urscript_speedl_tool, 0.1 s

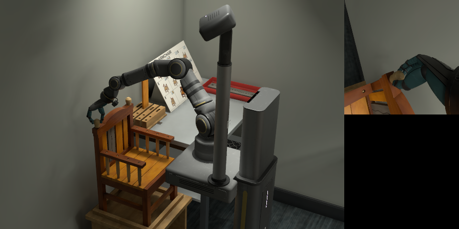R -346 1255 2267, 1 100 1, -100 1 -2, 23, tips 12 22 105, 17 58 105, 3 57 105. Base. Camera 1782, 0 47 88, 100 0 0

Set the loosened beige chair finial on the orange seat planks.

speedl(in_tool([0.000, 0.000, 0.000, -0.03, -0.02, -1.95]), a=5)
rq_move(230)
set_thumb([0.000, 0.000, 0.000])
set_index([0.000, 0.000, 0.000])
set_middle([0.000, 0.000, 0.000])
set_base([0.000, 0.000, 0.00])
